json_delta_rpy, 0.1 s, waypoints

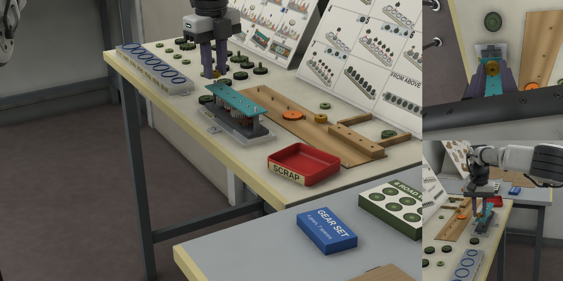R 662 137 92, 0 0 -100, 90 44 0, 23. Camera 479 -1053 508, 13 89 -43, 98 -17 -6

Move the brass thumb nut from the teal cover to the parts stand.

{"arm": {"position": {"x": 16.1, "y": 20.0, "z": 10.5}, "rotation": {"roll": 0.0, "pitch": 0.0, "yaw": -34.3}, "grip": 0.13}}
